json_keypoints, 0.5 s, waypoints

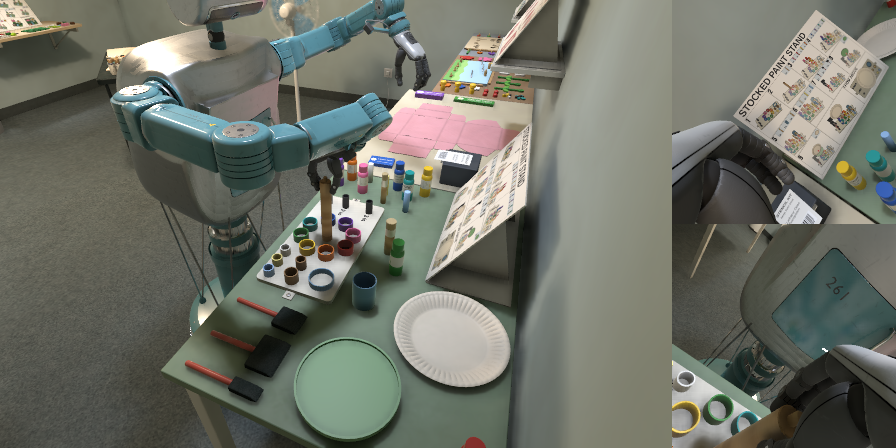R 397 -41 937, -1 0 -100, -99 11 1, 25, tips 15 28 125, 21 68 126, 4 68 125. L 449 384 1072, 0 0 -100, -96 29 0, 43, tips 15 -18 124, 21 -76 126, 4 -77 125. Base. Camera 777 -722 1419, -37 70 -61, 89 45 -1
{"right": {"points": [397.3, -41.5, 1057.4, 419.0, -43.4, 937.2, 374.2, -38.6, 937.5], "thumb": [15.0, 28.0, 124.6], "index": [21.3, 67.8, 125.9], "middle": [4.1, 68.3, 125.5]}, "left": {"points": [449.2, 384.6, 1192.0, 418.4, 393.5, 1072.1, 479.1, 375.0, 1072.0], "thumb": [14.8, -17.8, 124.4], "index": [21.0, -76.0, 125.6], "middle": [4.2, -76.6, 125.0]}, "base": [0.0, 0.0, 0.000]}

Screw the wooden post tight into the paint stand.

{"right": {"points": [396.5, -41.4, 1057.3, 407.8, -46.3, 937.3, 384.3, -35.9, 937.4], "thumb": [17.1, 50.1, 117.5], "index": [20.4, 52.1, 121.3], "middle": [4.2, 60.9, 122.9]}, "left": {"points": [449.1, 384.7, 1192.1, 418.3, 393.7, 1072.2, 479.1, 375.2, 1072.1], "index": [21.0, -76.2, 125.8], "middle": [4.3, -76.6, 124.9]}}
